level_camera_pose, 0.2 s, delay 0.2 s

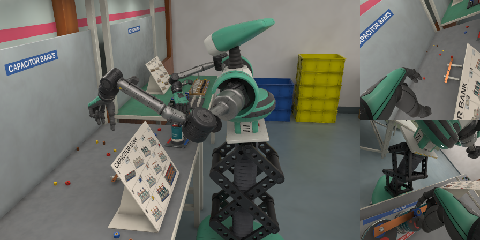R 6 642 1763, -1 100 0, 42 0 -91, 13, tips 9 27 124, 22 66 125, 6 45 66, -10 42 59, -22 40 54. L -291 439 1133, 0 100 1, 65 1 -76, 73, tips 15 -3 125, 24 -91 126, 6 -91 126, -10 -40 66, -21 -39 59. Base. Camera 784, -1 36 93, 100 3 0
R502660691499600500542500409013t500500500i500500500m500500500r500500500l500500500 L427610533500600501565501424073t500500500i500500500m500500500r500500500l500500500 B500500500

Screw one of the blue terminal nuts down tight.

R502661691499600500542500409000t497515499i504486498m500500501r500500501l501500502 Ll499500499
